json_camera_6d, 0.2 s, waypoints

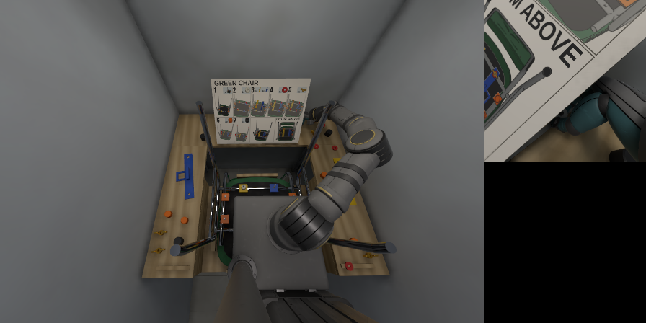R 282 -194 876, -25 56 79, -41 -80 43, 14, tips 12 25 105, 21 49 106, 6 53 105. Base. Head 0 62. Camera 842, 0 -47 -88
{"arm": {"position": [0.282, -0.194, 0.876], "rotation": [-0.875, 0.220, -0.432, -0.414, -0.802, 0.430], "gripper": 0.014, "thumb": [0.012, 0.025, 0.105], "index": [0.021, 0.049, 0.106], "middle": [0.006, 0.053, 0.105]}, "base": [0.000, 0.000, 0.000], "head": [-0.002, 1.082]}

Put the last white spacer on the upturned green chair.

{"arm": {"position": [0.298, -0.197, 0.871], "rotation": [-0.875, 0.219, -0.432, -0.414, -0.802, 0.431], "gripper": 0.000, "thumb": [0.014, 0.039, 0.101], "index": [0.019, 0.041, 0.103], "middle": [0.005, 0.047, 0.103]}, "base": [0.000, 0.000, 0.000], "head": [-0.002, 1.082]}
